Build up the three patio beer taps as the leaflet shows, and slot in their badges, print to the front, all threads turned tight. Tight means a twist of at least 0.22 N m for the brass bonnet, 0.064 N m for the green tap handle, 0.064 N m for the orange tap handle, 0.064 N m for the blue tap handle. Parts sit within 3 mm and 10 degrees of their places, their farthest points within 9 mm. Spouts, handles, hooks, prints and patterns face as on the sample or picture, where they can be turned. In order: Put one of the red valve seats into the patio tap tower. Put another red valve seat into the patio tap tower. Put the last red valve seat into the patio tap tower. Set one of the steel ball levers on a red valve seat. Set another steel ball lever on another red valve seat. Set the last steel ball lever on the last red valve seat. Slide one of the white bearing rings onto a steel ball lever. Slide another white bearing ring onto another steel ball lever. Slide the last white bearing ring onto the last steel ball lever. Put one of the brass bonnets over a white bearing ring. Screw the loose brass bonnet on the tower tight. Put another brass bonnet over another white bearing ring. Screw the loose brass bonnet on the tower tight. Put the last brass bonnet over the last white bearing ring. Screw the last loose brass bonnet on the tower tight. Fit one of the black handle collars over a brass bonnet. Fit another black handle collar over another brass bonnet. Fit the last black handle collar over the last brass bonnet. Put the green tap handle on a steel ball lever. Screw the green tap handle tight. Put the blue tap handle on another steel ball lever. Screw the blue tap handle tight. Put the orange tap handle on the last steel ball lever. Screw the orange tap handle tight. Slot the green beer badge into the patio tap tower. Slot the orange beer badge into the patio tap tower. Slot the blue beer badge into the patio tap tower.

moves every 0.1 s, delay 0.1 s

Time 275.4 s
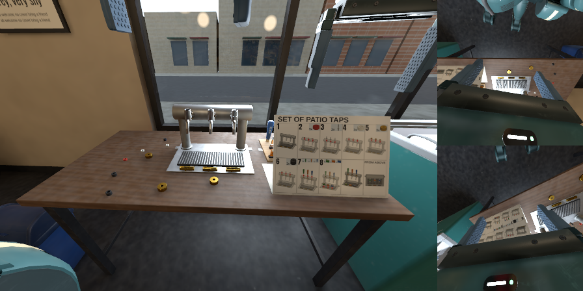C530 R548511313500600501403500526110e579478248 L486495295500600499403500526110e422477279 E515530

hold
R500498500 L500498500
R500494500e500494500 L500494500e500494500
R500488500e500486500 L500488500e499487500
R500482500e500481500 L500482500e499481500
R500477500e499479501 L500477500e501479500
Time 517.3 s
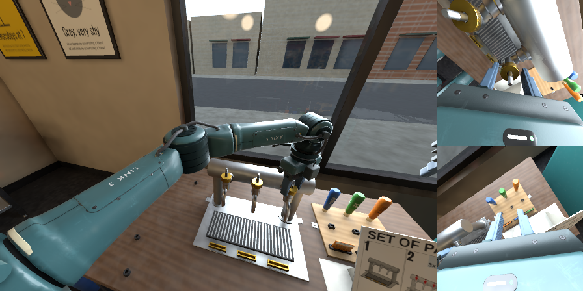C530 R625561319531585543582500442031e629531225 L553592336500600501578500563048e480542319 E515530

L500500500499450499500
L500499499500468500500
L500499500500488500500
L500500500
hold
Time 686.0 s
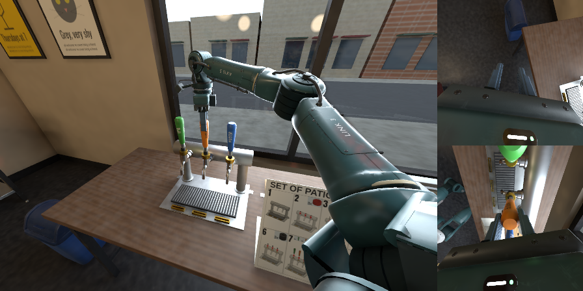C530 R482558382500600500522500598033e539520336 L350559284459585534565500576032e368535193 E471530

R500500501501553500500
R500500501501553500500
R500500501501553499500
R501500501501553499500
R501500501500553499500e499494497
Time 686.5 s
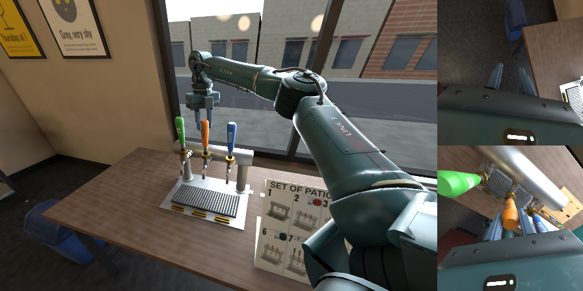C530 R482558382500600500594500535033e540519336 L350559284459585534565500576032e368535193 E471530

R501500501500553499500
R501500501501553499500
R501500501501553499500
R501500501500553499500
R501500501500553499500
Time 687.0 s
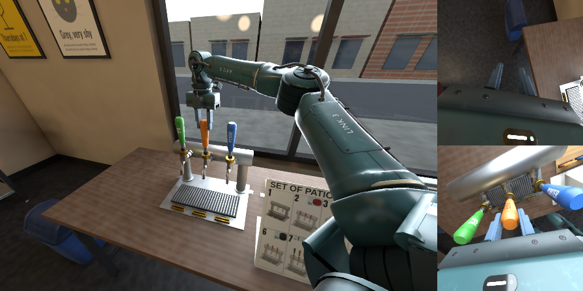C530 R482558382500600500581500442033e539516335 L350559284459585534565500576032e368535193 E471530

R501500501500553499500
R501500501500553499500
R501500501500553500500
R501500501500550500500e499493497
R501500500500532500500
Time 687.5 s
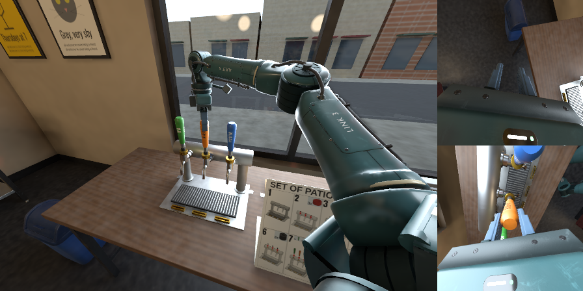C530 R482558382500600500497500400034e539514334 L350559284459585534565500576032e368535193 E471530

R500500500500512499500
hold
R499500501500501500500
R500500501500501500523
hold
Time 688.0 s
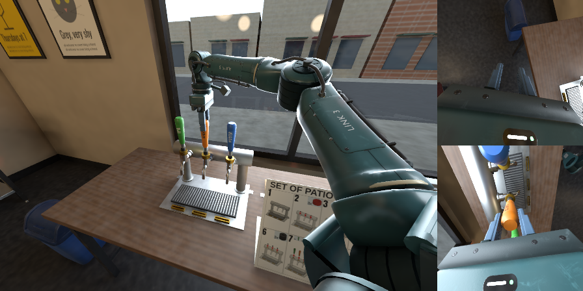C530 R482558382500600500479500402034e539513334 L350559284459584534565500576032e368535193 E471530

R499500500500500500500
hold
hold
hold
R500501500500477500500
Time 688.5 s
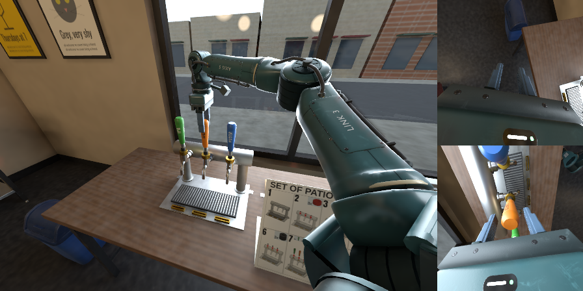C530 R482558382500600500478500402056e538513334 L350559284459585534565500576032e368535193 E471530

R500501500500454500500
R501500500499446500500
R500499500499445501500
R500500500500445501500
R500501500500448500500
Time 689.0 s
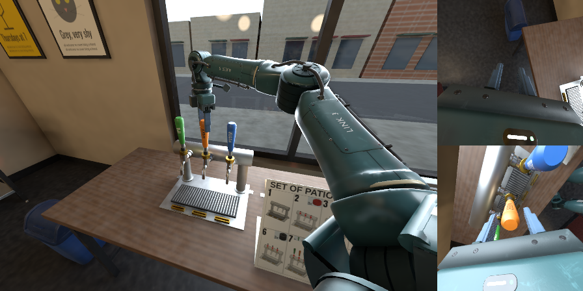C530 R482558382500600500558500419056e539516335 L350559284459585534565500576032e368535193 E471530

R500500500500467500500
hold
hold
hold
R500500500500477500500
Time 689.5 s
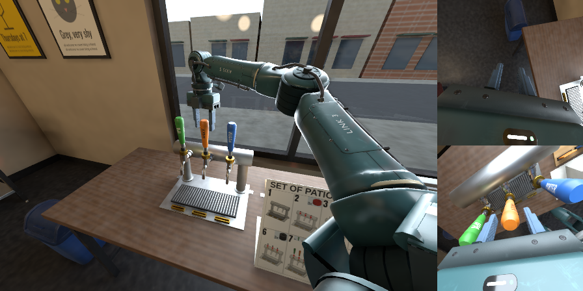C530 R482558382500600500585500447056e539517335 L350559284459585534565500576032e368535193 E471530

R500500500500454500500
R500500500499446500500
R500500500499445500500
R500500500500445500500e501501500
R500500500500445501500
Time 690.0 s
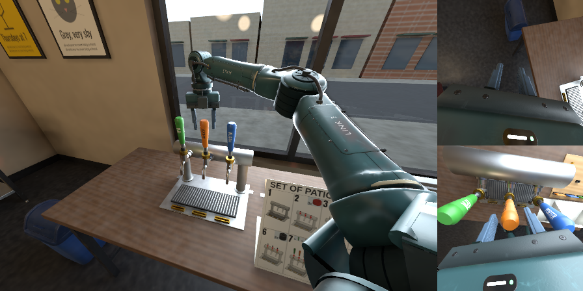C530 R482558382500600500596500528056e539518336 L350559284459585534565500576032e368535193 E471530

R500500500499445501500
R500499500499449500500
R500494500500467500500
R500487500
R500478500
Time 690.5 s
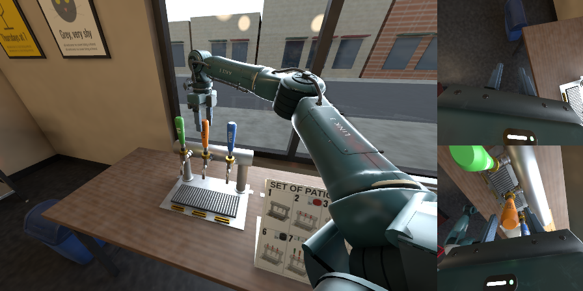C530 R482556382500600500546500589056e539518336 L350559284459585534565500576032e368535193 E471530

R501474499500500500513
R507480496500498500500
R517488492500495501500
R532495489501491502500
R543499487501488503500
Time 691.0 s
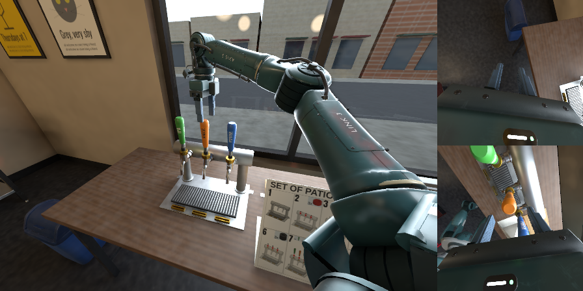C530 R488546380499600500541500591069e547515335 L350559284459585534565500576032e369535193 E471530

R549504488501486504500e561507494
R551509491501484506500e561512490
R550514494501483507500
R548517496500483508500
R546520498500483508500
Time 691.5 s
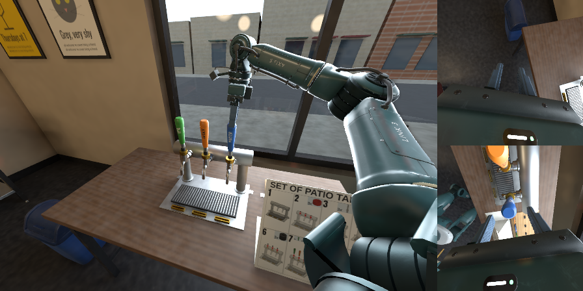C530 R514551375489599502514500599069e578523329 L350559284459585534565500576032e368535193 E471530

R544523499500483508500
R542526501499483507500
R541529502499482507500
R540531503499482506500
R539532503499481504500
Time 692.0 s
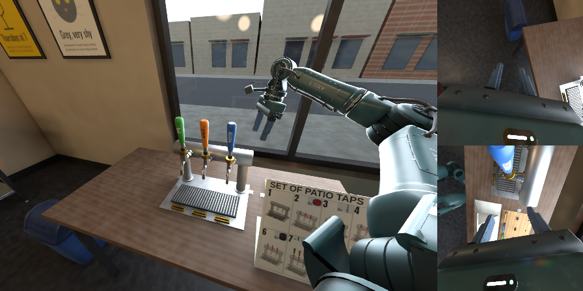C530 R537565375475597495481500598069e595536320 L350559284459585534565500576032e368535193 E471530

R538535503499481503500
R538537502499481502500
R538539502500481500500
R537540502501481499500
R536541500502481497500
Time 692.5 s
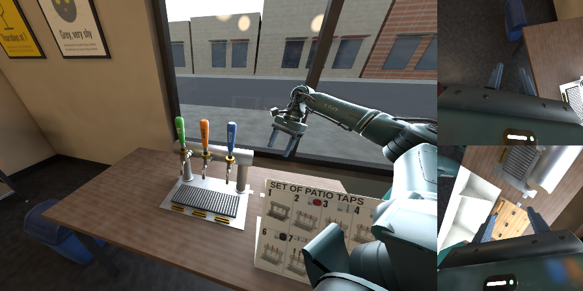C530 R558585377475596485448500586069e601542316 L350559284459585534565500576032e368535193 E471530

R535542498502481496500
R535542496503481496500
R536541493505482496500
R535541488506482496500
R535539484506482496500
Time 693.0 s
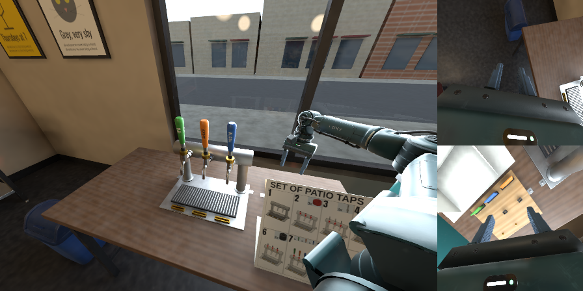C530 R577607375487598484422500563069e606546310 L350559284459585534565500576032e368535193 E471530

R535537479505483497500
R535533475505484497500
R533528469504485498500e518506467 Le500499500
R531523466503486499500
R524517470502488500500
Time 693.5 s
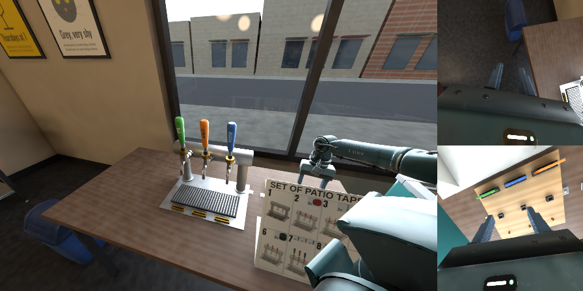C530 R596625361496600491407500537069e615549294 L350559284459585534565500576032e368534193 E471530

R518512476500491500500
R510511486
R504512495
R501508500
R500503501
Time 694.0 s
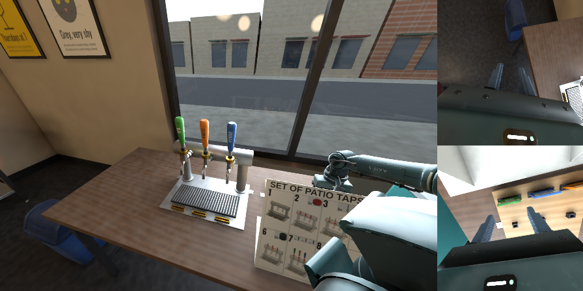C530 R603632353497600491404500526069e617549289 L350559284459585534565500576032e368534193 E471530

hold
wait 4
R499500500
hold
hold
hold
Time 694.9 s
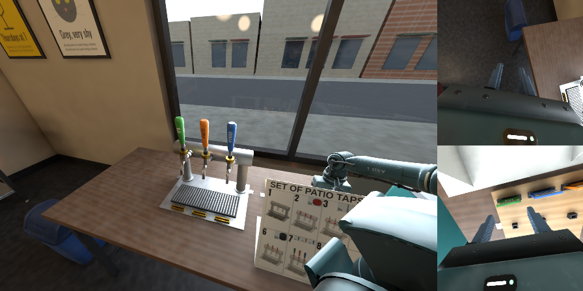C530 R602633353498600491404500527069e617549289 L350559284459585534565500576032e368534193 E471530

hold
Re500496501
Re500493504
Re499492504
Re499492504 Le500500499
R500499501e498491504 Le500501500
